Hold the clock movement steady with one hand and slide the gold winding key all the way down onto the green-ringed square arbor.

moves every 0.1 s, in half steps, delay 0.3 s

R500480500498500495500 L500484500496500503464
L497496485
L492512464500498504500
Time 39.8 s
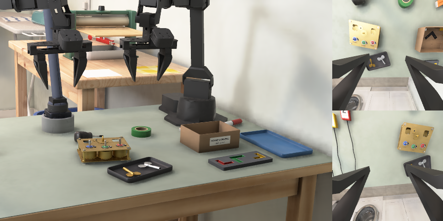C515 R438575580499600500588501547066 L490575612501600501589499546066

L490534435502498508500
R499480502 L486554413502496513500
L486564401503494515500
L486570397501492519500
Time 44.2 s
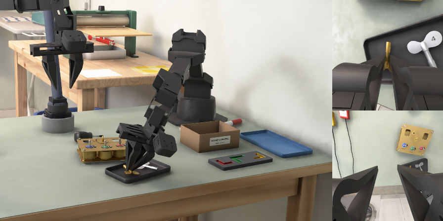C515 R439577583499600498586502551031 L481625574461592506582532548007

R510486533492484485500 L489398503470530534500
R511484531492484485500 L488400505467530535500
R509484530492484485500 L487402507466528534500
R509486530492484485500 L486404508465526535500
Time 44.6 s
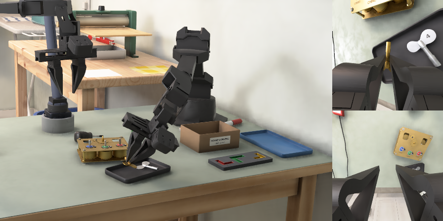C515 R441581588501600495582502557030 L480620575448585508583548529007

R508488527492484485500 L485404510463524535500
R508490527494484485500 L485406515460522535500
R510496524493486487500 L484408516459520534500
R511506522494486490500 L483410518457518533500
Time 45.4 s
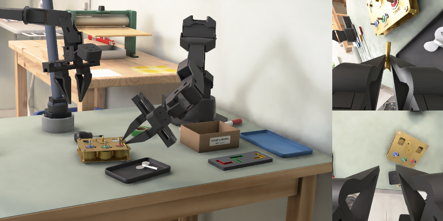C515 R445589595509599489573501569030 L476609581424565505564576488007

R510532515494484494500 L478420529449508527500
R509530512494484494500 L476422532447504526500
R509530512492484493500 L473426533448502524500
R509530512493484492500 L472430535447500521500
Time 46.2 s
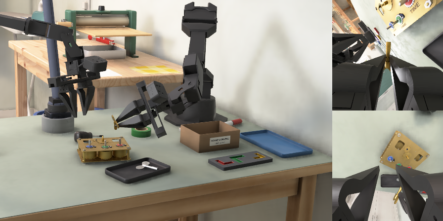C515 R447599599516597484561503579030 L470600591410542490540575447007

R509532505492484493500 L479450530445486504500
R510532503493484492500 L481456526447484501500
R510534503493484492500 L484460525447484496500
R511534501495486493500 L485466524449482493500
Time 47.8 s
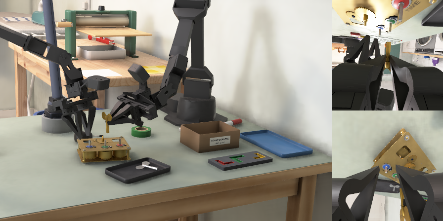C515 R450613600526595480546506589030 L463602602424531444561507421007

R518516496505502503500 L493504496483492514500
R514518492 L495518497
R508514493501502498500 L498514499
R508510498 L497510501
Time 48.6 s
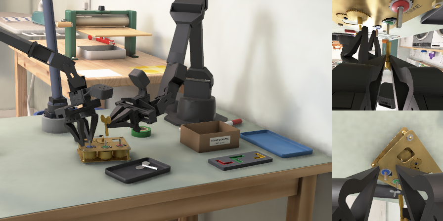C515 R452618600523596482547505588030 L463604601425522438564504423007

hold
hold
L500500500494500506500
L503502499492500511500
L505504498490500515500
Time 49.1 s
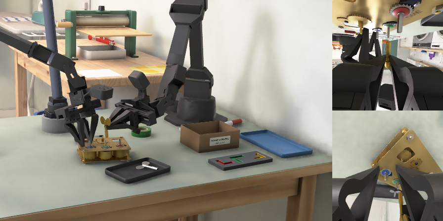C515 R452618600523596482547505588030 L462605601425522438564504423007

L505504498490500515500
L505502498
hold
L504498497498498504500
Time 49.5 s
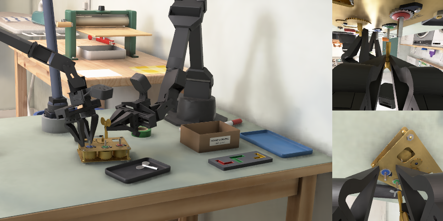C515 R452618600523596482547505588030 L462606601423516438563505423007

hold
L503496499
hold
L496494498499502502500
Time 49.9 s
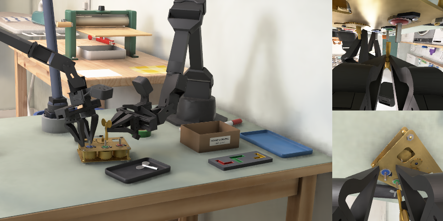C515 R452618600523596482547505588030 L463606601423513438563505423007

L492492493
L492494493499504502500
L492494493498502504500
hold
hold
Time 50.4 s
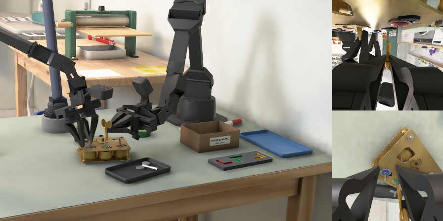C515 R452618600523596482547505588030 L463607601423513438563506423007

hold
L497490494496500503500
L497492494
L498504499500502500500
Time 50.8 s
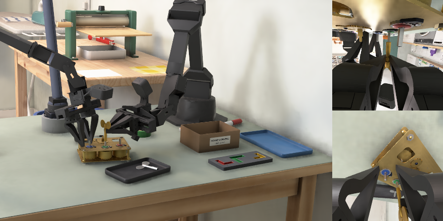C515 R452618600523596482547505588030 L462607601422513439562506422007

L499518502504502497500
L498522504
L498524504502502496500
L496526503
L496528503
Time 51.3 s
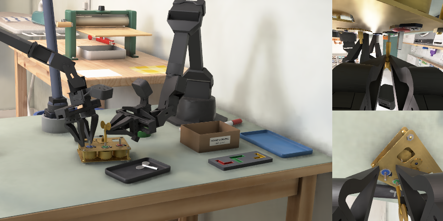C515 R452618600523596482547505588030 L462608601422513439562506422007

L497526501
L497522501
L498524504504500497500
hold
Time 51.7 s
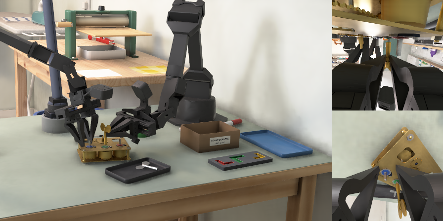C515 R452618600523596482547505588030 L462610601422514439562506422007

L498512499501500498500
L497496494497500501500
L498494492
L498492492
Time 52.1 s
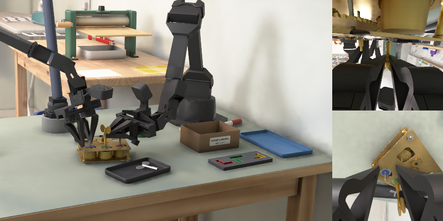C515 R452618600523596482547505588030 L462610601422513439562506422007

hold
hold
L498492492497500501525
hold
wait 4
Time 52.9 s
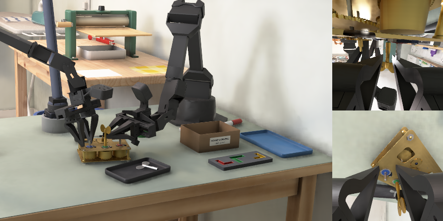C515 R452618600523596482547505588030 L462611601422513439562506422021

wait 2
L506482501496500503500
L521464511494500503500
R492508498501500503500 L539446528491500504500
R502462496501500494500 L554426543
R498424492500500491500 L558406548490500506500
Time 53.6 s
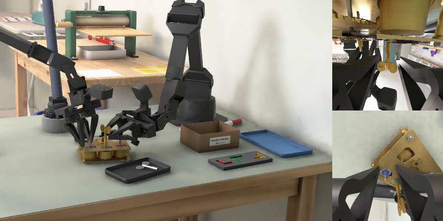C515 R452618600523596482547505588030 L462611601422513439562506422032

R483390486 L556398544
R467366482 L549398536494500503500
R452366479501502489500 L538408527
R445388479 L526426519
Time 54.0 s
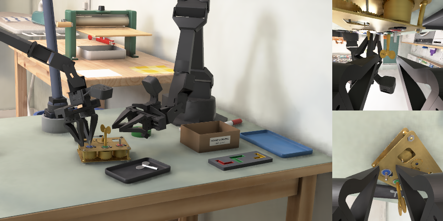C515 R451617599523596482547505588030 L470605607422513439562507422032

R449412481
R463432484
R476448489
hold
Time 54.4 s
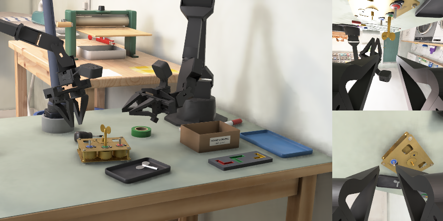C515 R444603597524595482547505588030 L475596611421512439562507422032

hold
hold
hold
hold
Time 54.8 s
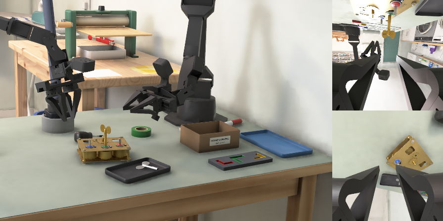C515 R441600595524595482548504588030 L475595612421513439562507421032

hold
hold
hold
hold
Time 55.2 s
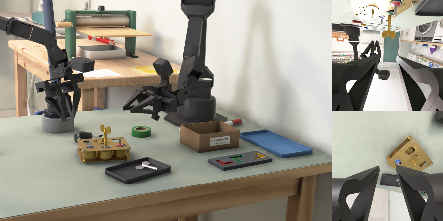C515 R441600595524596482548504588030 L475595612421513439562507421032

hold
hold
hold
hold
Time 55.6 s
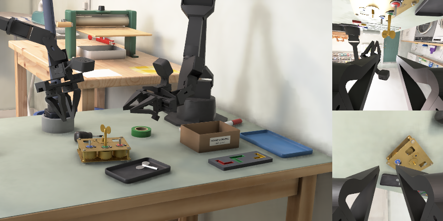C515 R441600595524596482548505588030 L475595612421513439562507421032

done
